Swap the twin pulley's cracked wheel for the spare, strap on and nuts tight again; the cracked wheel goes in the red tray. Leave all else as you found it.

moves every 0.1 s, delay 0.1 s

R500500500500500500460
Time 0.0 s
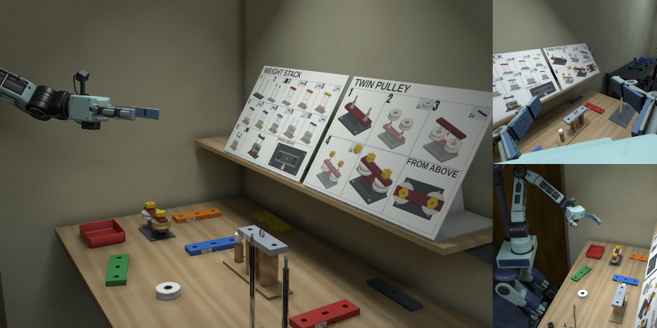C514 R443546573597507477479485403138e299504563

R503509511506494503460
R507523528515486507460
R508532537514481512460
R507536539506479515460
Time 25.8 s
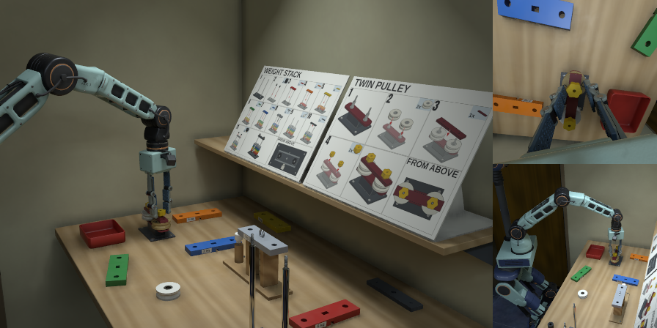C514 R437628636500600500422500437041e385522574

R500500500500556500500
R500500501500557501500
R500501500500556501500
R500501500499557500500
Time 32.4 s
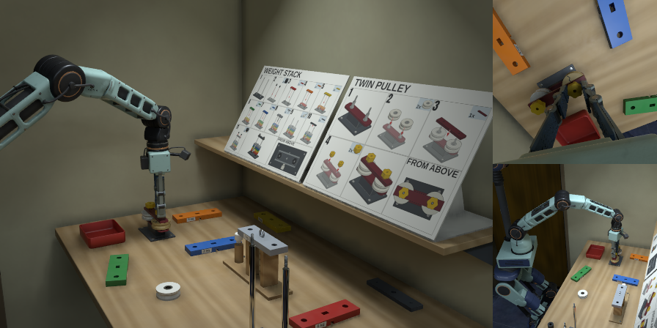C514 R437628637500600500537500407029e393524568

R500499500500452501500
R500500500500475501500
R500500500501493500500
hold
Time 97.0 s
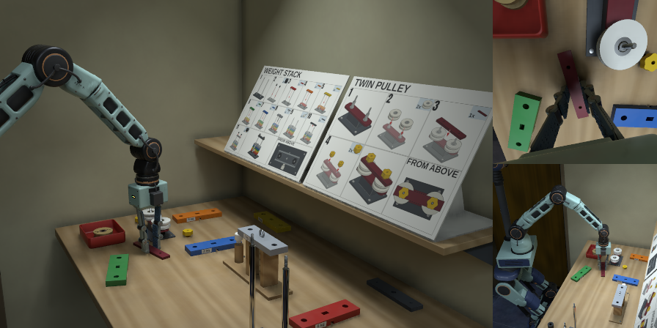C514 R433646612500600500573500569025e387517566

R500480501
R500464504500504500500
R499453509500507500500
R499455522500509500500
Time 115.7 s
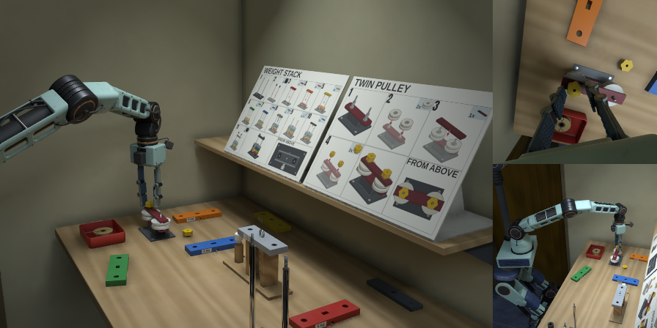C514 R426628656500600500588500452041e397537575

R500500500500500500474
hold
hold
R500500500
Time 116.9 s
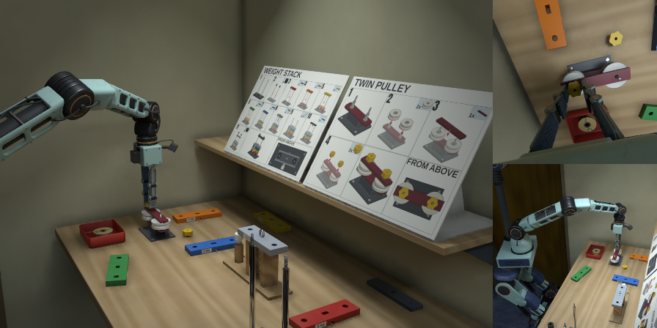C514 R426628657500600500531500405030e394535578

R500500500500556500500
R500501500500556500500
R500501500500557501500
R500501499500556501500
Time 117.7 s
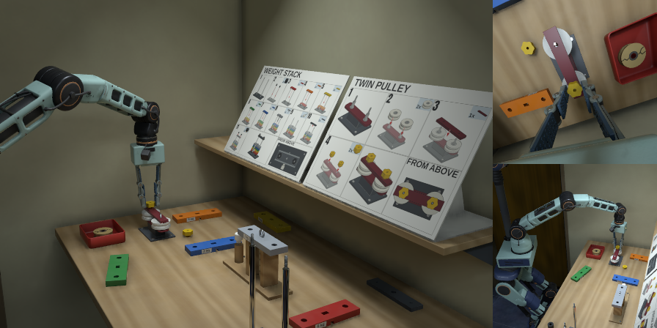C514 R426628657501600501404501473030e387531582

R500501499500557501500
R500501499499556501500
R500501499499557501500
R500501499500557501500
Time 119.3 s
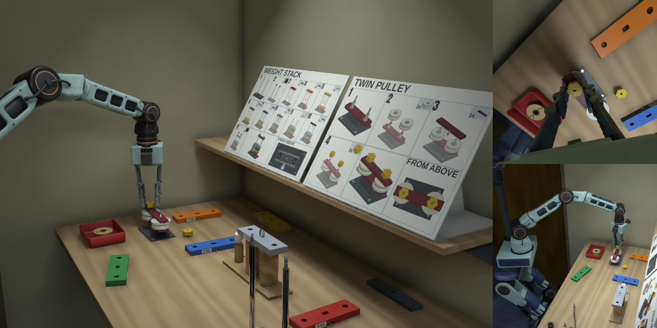C514 R426628657500600500599500487030e369533594

R500501500500547501500
R500501500500525500500
hold
R500501500500501500500
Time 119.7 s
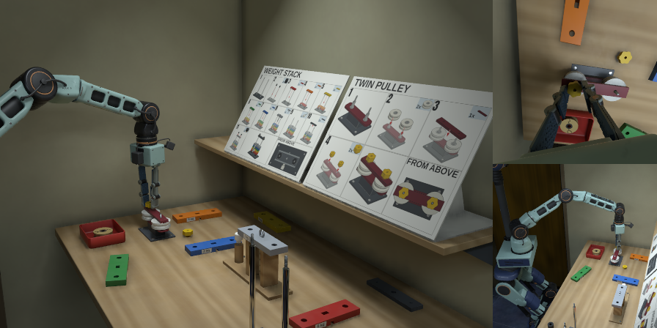C514 R426628657501600500578500438030e367534596

hold
hold
R500501500500500500511
hold
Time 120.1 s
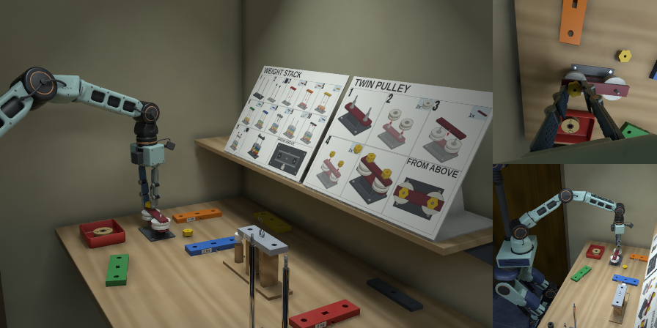C514 R426628657501600500578500437030e367534596

hold
hold
R500499500500491500500
R500500500500469500500
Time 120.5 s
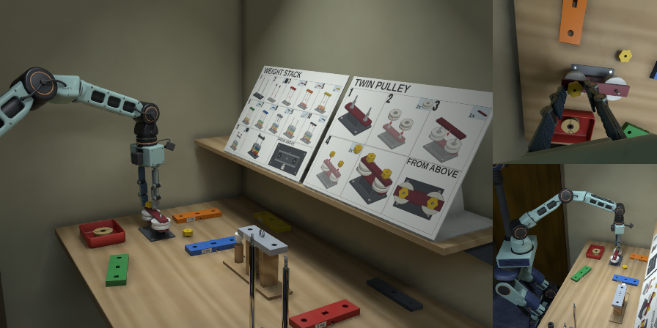C514 R426628657500600500578500437041e366534596

R501500500500450500500
R501500500500444500500
R500500500500443500500
R500500500500443500500
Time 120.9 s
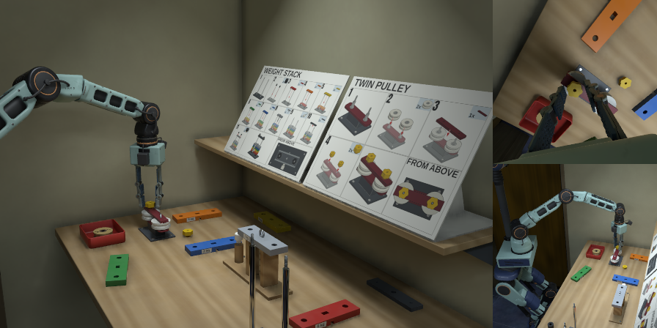C514 R426628657500600500600500495041e370532594

R500499500500444500500
R500499501500443500500
R500500501500443500500
R500500500500443500500
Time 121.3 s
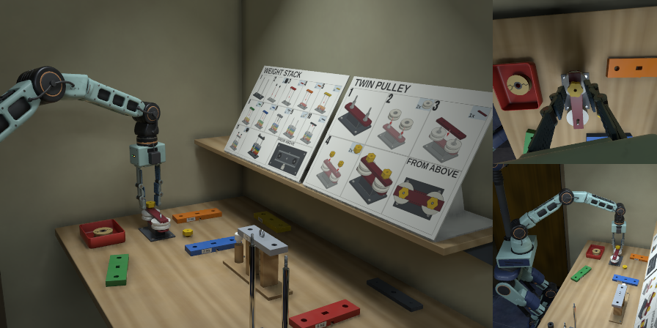C514 R426628657500600500560500580041e375531590

R500500500501445500500
R500500499500444500500
R500500499500443500500
R500500500500444500500
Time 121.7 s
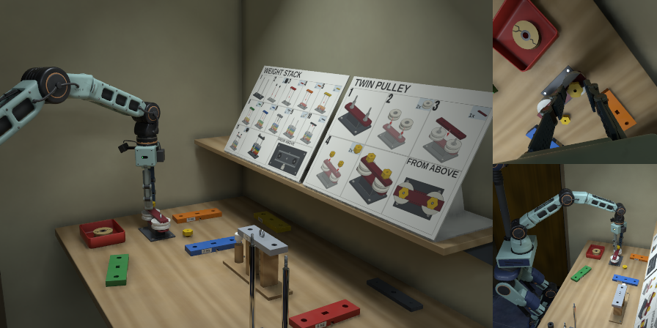C514 R426628657500600500489500599041e378531588

R500500500500444500500
R500500500500444500500
R500500500500443500500
R500500500500444500500
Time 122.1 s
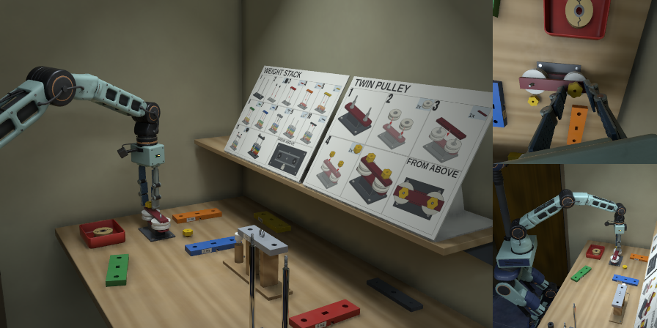C514 R426628657500600500412500548041e383531584

R500500500500444500500
R500500500500444500500
R500500500500443499500
R500500500500444499500
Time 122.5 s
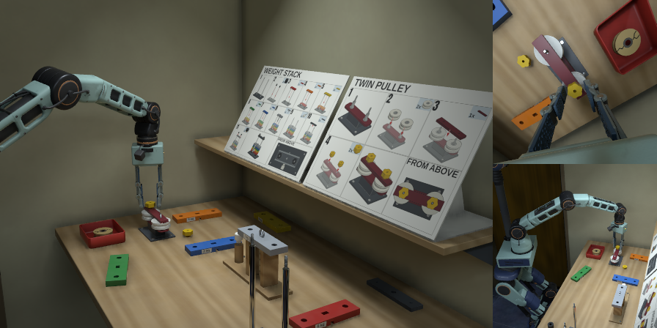C514 R426628656500600500403500475041e386532583

R500500500500444500500e512505492
R500500500500444500500
R500500500500444500500
R499500500500443500500
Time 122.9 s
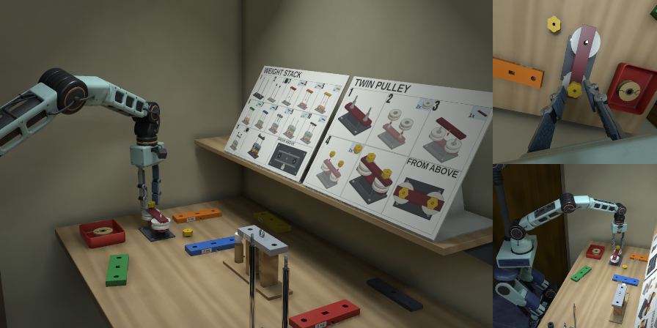C514 R426628656500600500466500406041e392534579

R501500500500445500500
R500500500500443500500
R500500500500444500500
R500500500500444500500
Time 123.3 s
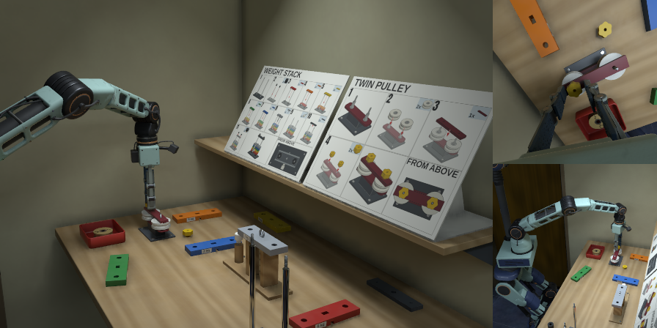C514 R426628656500600500549500413041e395536577

R501500500500453500500
R500501500500475500500
hold
hold
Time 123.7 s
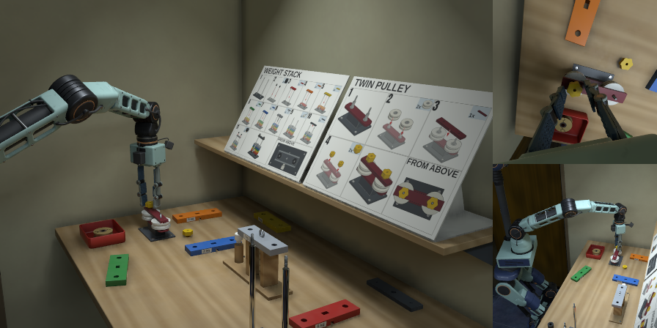C514 R426628656500600500587500451041e397538576

R500499500500500500474
hold
hold
hold
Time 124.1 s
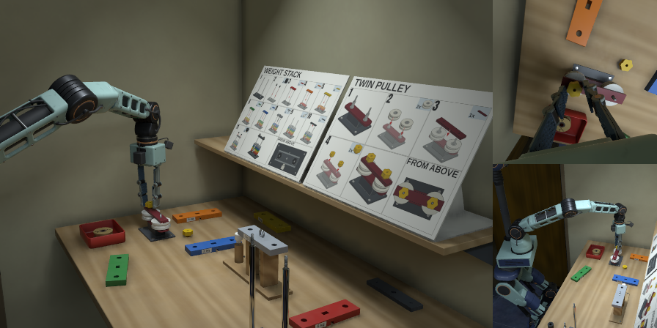C514 R426628656500600500587500451030e397537576

hold
hold
R500500500500502500500
R500500500501520500500
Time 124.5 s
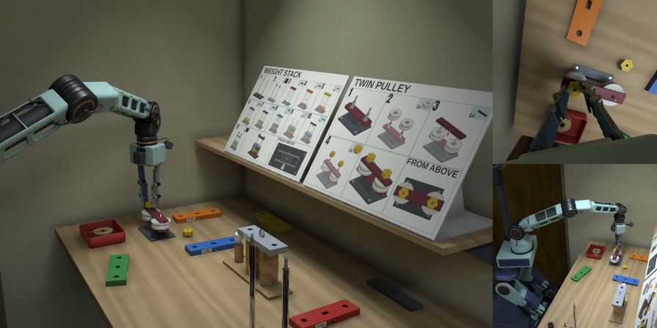C514 R426628656500600500587500451029e397537576

R500500500501542500500
R500500500500554500500
R500501500500556501500
R500501500500557501500
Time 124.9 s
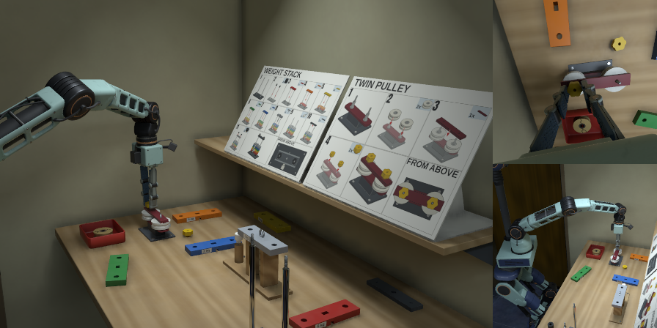C514 R426628657500600500541500409029e394535578

R500501500500556500500
R500501500500556500500
R500501500500556500500e494497503
R500501500500557500500
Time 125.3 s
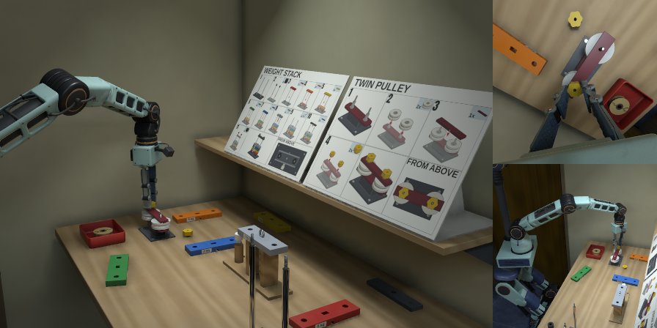C514 R426628657500600500468500405029e391533580

R500501500500556500500
R500501499500556500500
R500501499500556501500
R500501499500556501500
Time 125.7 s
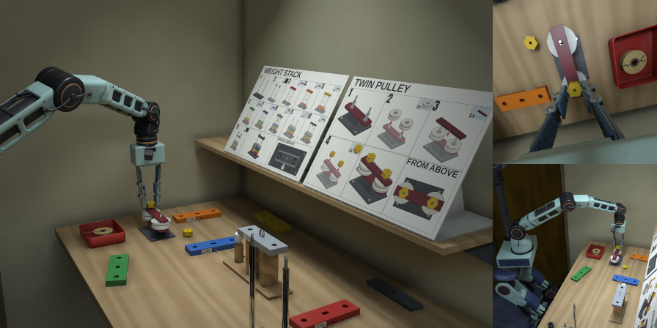C514 R426628657500600501404501473029e386531582

R500501499499556501500
R500501499499557501500
R499501499500556501500
R499501499500557501500
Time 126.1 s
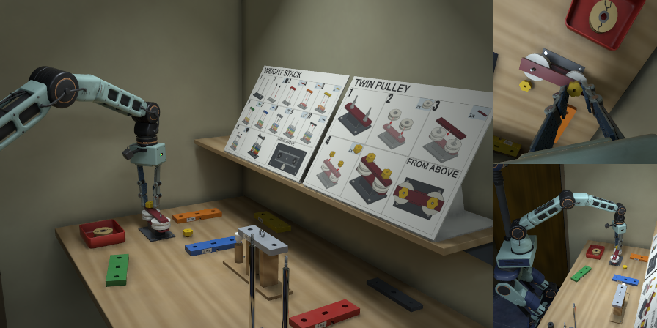C514 R426628657501600500416500555029e382531585

R499501499500557501500
R499501499500557501500
R499501499500555501500
R499501500500556501500
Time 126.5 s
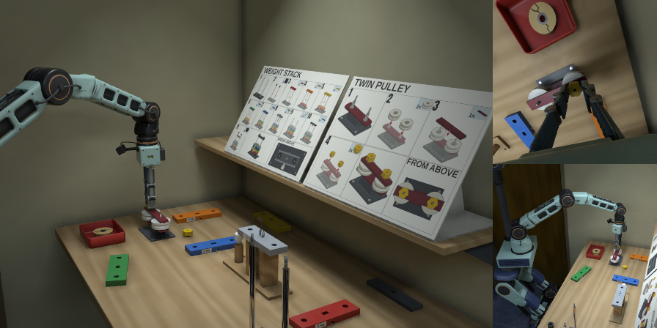C514 R426628657500600500477500597029e379531587

R499501500500556500500
R499501500500556500500
R499501500500556500500
R499501500500556500500
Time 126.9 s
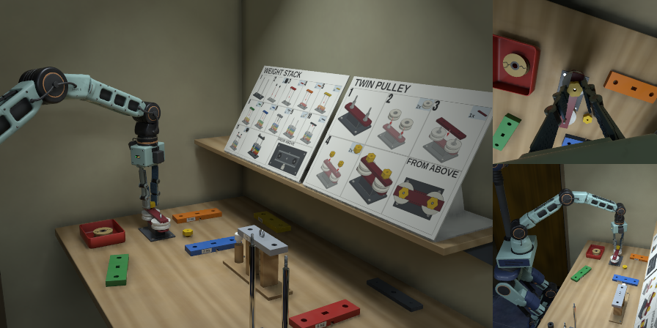C514 R426628657500600500559500581029e375531590

R499501500500557500500
R499501500500556501500
R499501500500556501500
R499501500500557501500
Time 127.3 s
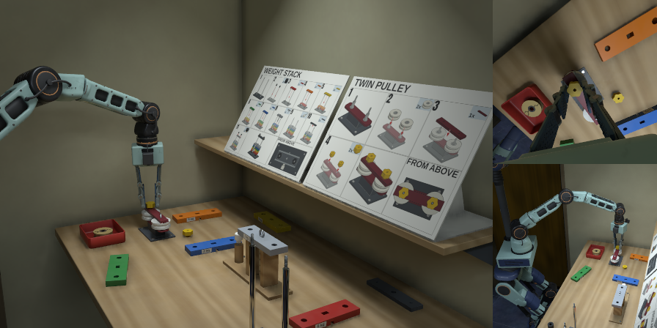C514 R426628657500600501600500509029e370532593

R499501500500555501500
R500501500500537501500
hold
R500501500
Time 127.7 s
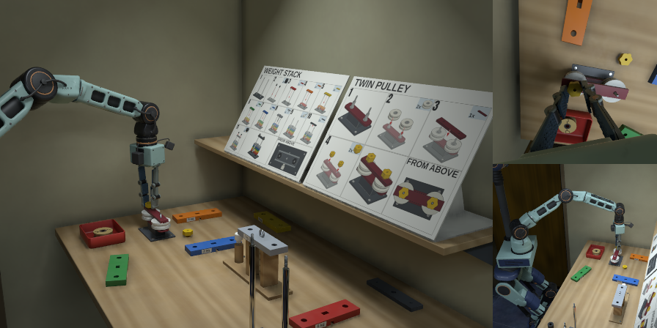C514 R426628657500600500578500438029e367534596

R500501500500500500500
hold
hold
R500501500500500501511
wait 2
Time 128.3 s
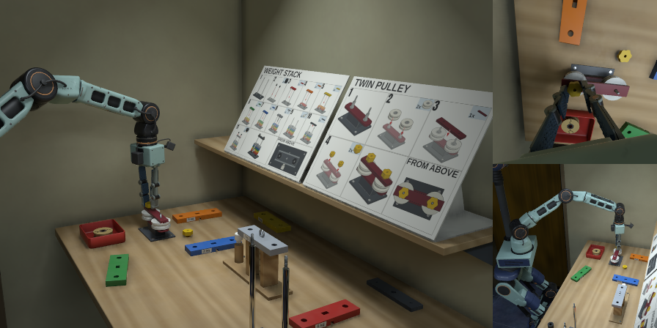C514 R426628657500600500578500437034e367534596

hold
R501499500500498499500
R500500500500480499500
R500500500500458500500
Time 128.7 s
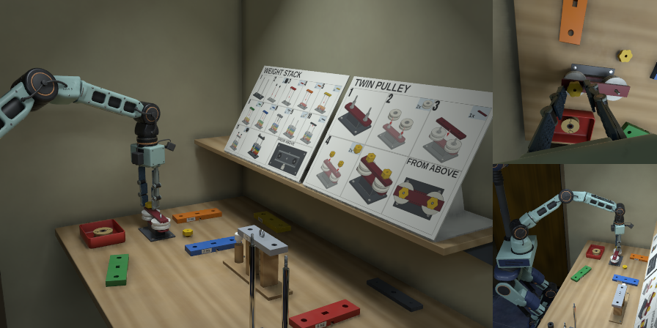C514 R426628657500600500581500441041e367534595

R501500500500447500500
R500500500500444500500
R499500500500443500500
R500500500500444500500
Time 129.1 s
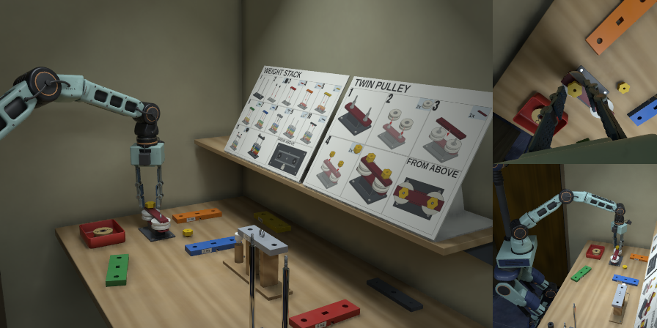C514 R426629657500600500600500506041e370533593

R500500500500444500500
R500499500501444500500
R500499500501444500500
R500500500500444500500
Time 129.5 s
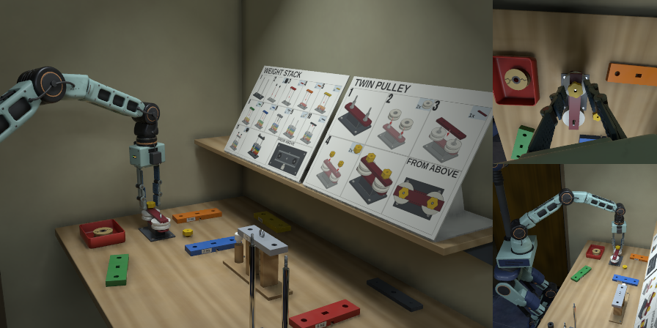C514 R426628657500600501552499586041e375531589

R500501500500443500500
R500501500500443500500
R500500500500444499500
R500500500500444499500
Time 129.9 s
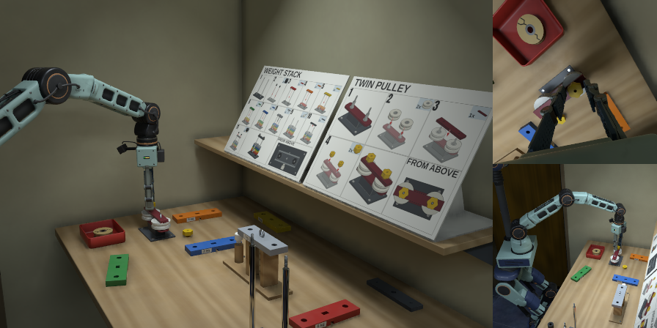C514 R426629657500600501479499598041e378531587

R500500500500443500500
R501500500500444500500
R500500500500444500500
R499500500500443500500
